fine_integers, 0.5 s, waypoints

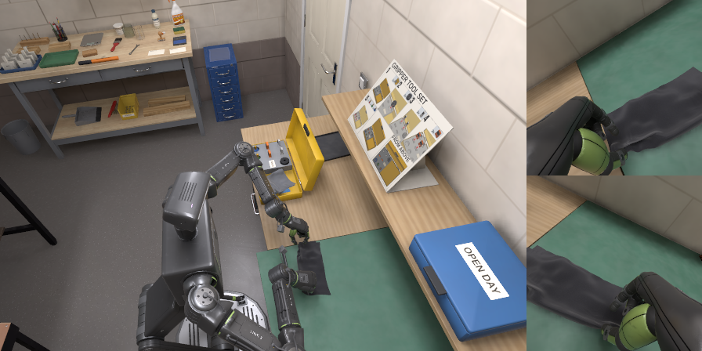R 420 -78 54, 3 22 -98, 99 -15 0, 11, tips 15 28 124, 15 65 125, 6 43 74, -10 40 66, -21 39 60. L 447 109 56, -3 -22 -98, -99 13 0, 11, tips 15 -28 124, 15 -65 125, 7 -44 74, -10 -40 66, -22 -39 60. Base. Camera 207 -699 1397, 8 68 -73, 98 -18 -6
41993,-7781,5428,-22696,-19412,-2514,1079,1509,2836,12444,1495,6492,12537,627,4336,7416,-965,4013,6604,-2137,3926,6002,44704,10945,5645,19614,-22289,2175,1115,1494,-2819,12430,1539,-6514,12536,665,-4354,7398,-976,-4022,6619,-2151,-3939,5958,0,0,0

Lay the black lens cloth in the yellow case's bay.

41947,-9636,6479,-22534,-19580,-2472,1077,1527,2786,12449,1465,6498,12536,619,4323,7411,-970,4012,6616,-2119,3928,6008,44883,10350,6185,18465,-23418,1949,1523,1488,-2507,12429,1496,-6872,12535,656,-4391,7377,-977,-4042,6599,-2156,-3877,5883,-2,3,0
